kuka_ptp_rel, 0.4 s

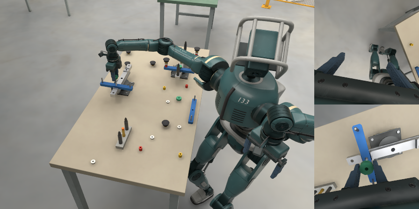R joints 110 79 -105 62 91 -96 -148, 403 -638 159, 0 -1 -100, -75 -66 1, 33. L joints 3 123 31 119 -45 99 -139, 289 300 344, 0 0 -100, 0 -100 0, 110. Torso joints 398. Base. Camera 858 547 1065, -40 -63 -67, -85 53 1

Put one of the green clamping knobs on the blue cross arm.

R: PTP_REL {A1 -3.46, A2 0.71, A3 -0.59, A4 1.16, A5 1.12, A6 3.94, A7 0.55}
R: GRIP(0.1)
L: PTP_REL {A1 0.05, A2 -0.07, A3 -0.03, A4 0.03, A5 -0.03, A6 0.03, A7 0.00}
